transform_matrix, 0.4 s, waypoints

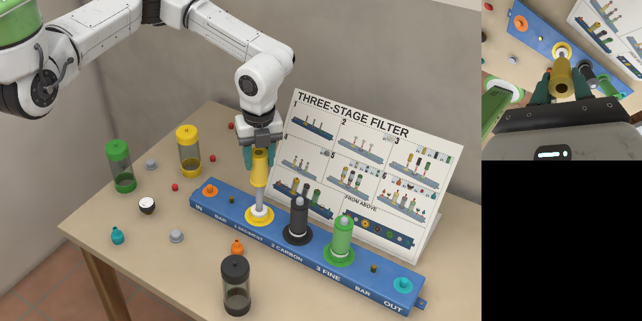R 621 -317 220, 0 0 -100, 61 -79 0, 40. Base. Camera -144 -689 1002, 65 35 -68, 45 -89 -3
matrix: 0.791 0.611 -0.001 0.621 0.611 -0.791 0.004 -0.317 0.001 -0.004 -1.000 0.220; gripper: 0.040
base: 0.000 0.000 0.000

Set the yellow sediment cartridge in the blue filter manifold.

matrix: 0.791 0.612 -0.001 0.621 0.612 -0.791 0.003 -0.317 0.001 -0.003 -1.000 0.165; gripper: 0.036
